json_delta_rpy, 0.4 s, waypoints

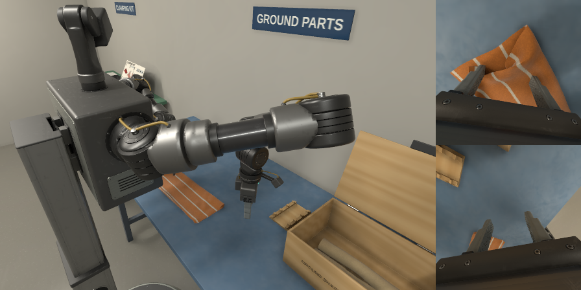R 360 -302 192, 0 1 -100, -78 -63 0, 60. L 346 283 15, 0 1 -100, 74 -67 -1, 83. Base. Camera -119 -760 803, 53 69 -49, 79 -62 -1

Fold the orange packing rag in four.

{"right": {"position": {"x": -0.2, "y": 0.5, "z": 0.2}}, "left": {"position": {"x": -5.7, "y": 6.2, "z": -2.1}, "rotation": {"roll": -0.1, "pitch": -0.1, "yaw": 0.0}, "grip": 0.82}}
